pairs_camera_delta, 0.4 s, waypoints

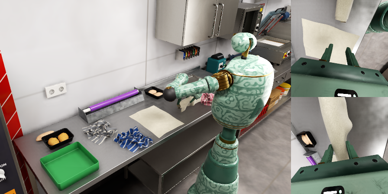R 370 19 2042, -34 59 73, 57 75 -33, 40. L 236 33 1879, -13 80 59, 66 51 -55, 41. Base. Camera 1105, 3 -88 -48

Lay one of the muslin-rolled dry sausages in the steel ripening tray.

R: position x=+9 y=-47 z=+2 grip=-3 | L: position x=+0 y=+0 z=+0 | base forward=+0 left=+0 turn_left=+0.0
